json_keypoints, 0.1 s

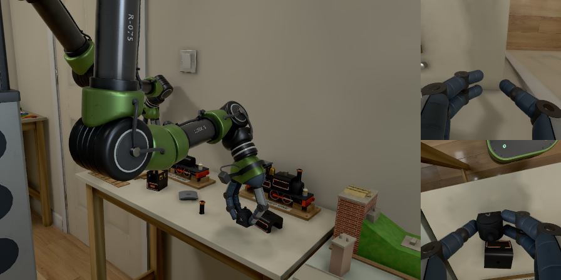R 369 -269 69, 0 0 -100, 11 99 0, 29, tips 0 -24 145, 12 22 147, -12 23 146. L 642 411 85, -1 0 -100, 6 100 0, 22, tips 0 21 146, 12 -19 146, -12 -19 146. Base. Camera -269 -682 452, 74 62 -25, 65 -76 4
{"right": {"points": [369.1, -269.0, 189.0, 366.2, -293.5, 69.0, 371.7, -244.5, 69.0], "thumb": [0.0, -24.2, 144.6], "index": [11.5, 21.9, 146.6], "middle": [-11.5, 22.7, 146.3]}, "left": {"points": [642.7, 410.3, 204.7, 643.4, 431.5, 84.7, 640.7, 389.6, 84.6], "thumb": [0.0, 20.5, 145.6], "index": [11.5, -18.5, 146.3], "middle": [-11.5, -18.6, 146.4]}, "base": [0.0, 0.0, 0.000]}

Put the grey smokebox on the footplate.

{"right": {"points": [377.9, -255.0, 201.6, 377.1, -272.4, 81.6, 378.3, -237.6, 81.6], "thumb": [0.0, -15.1, 142.0], "index": [11.5, 13.8, 144.5], "middle": [-11.5, 15.7, 144.6]}, "left": {"points": [642.8, 410.4, 204.7, 643.5, 431.6, 84.7, 640.7, 389.6, 84.7], "thumb": [0.0, 20.3, 144.9], "index": [11.5, -18.9, 146.4], "middle": [-11.5, -19.3, 146.4]}, "base": [0.0, 0.1, 0.000]}
